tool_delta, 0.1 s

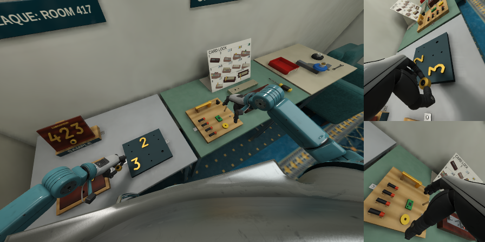R 248 486 393, 0 100 0, -25 0 97, 96, tips 15 -12 123, 21 106 124, 4 106 125. L -296 599 141, 0 100 0, -49 0 -87, 13, tips 17 -27 107, 17 -65 108, 7 -45 63. Base. Camera 675, 0 82 57, 100 0 0

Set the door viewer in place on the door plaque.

R500500500500500500500 L472548500500500484487t500497498i501507497m500500500 B500500500
